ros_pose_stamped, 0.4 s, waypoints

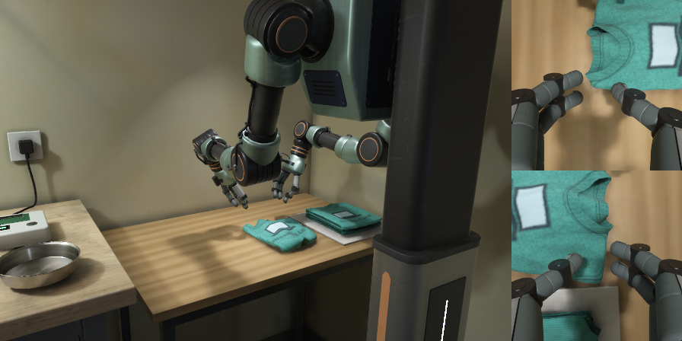R 526 -82 100, 2 39 -92, 100 4 4, 28, tips 0 -23 145, 12 22 146, -12 22 147. L 533 74 99, 1 -49 -87, -100 -3 0, 28, tips 0 23 145, 12 -22 147, -12 -22 146. Base. Camera -584 654 520, 84 -48 -24, -49 -87 1
right_pose: {position: {x: 0.5260, y: -0.0820, z: 0.1001}, orientation: {x: -0.677, y: -0.708, z: -0.152, w: 0.131}}
right_gripper: {position: 0.0276}
right_thumb: {thumb_x: 0.0000, thumb_y: -0.0230, thumb_z: 0.1453}
right_index: {index_x: 0.0115, index_y: 0.0216, index_z: 0.1462}
right_middle: {middle_x: -0.0115, middle_y: 0.0219, middle_z: 0.1468}
left_pose: {position: {x: 0.5332, y: 0.0742, z: 0.0993}, orientation: {x: 0.696, y: -0.672, z: 0.180, w: 0.176}}
left_gripper: {position: 0.0280}
left_thumb: {thumb_x: 0.0000, thumb_y: 0.0233, thumb_z: 0.1453}
left_index: {index_x: 0.0115, index_y: -0.0218, index_z: 0.1466}
left_middle: {middle_x: -0.0115, middle_y: -0.0217, middle_z: 0.1465}
base: {forward: 0.0000, left: 0.0000, turn_left: 0.000}

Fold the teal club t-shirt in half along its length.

right_pose: {position: {x: 0.5259, y: -0.0823, z: 0.0839}, orientation: {x: -0.678, y: -0.708, z: -0.150, w: 0.128}}
right_gripper: {position: 0.0277}
right_thumb: {thumb_x: 0.0000, thumb_y: -0.0232, thumb_z: 0.1454}
right_index: {index_x: 0.0115, index_y: 0.0219, index_z: 0.1463}
right_middle: {middle_x: -0.0115, middle_y: 0.0216, middle_z: 0.1461}
left_pose: {position: {x: 0.5328, y: 0.0735, z: 0.0833}, orientation: {x: 0.697, y: -0.672, z: 0.179, w: 0.176}}
left_gripper: {position: 0.0283}
left_thumb: {thumb_x: 0.0000, thumb_y: 0.0235, thumb_z: 0.1453}
left_index: {index_x: 0.0115, index_y: -0.0224, index_z: 0.1465}
left_middle: {middle_x: -0.0115, middle_y: -0.0218, middle_z: 0.1464}
base: {forward: 0.0000, left: 0.0005, turn_left: 0.000}
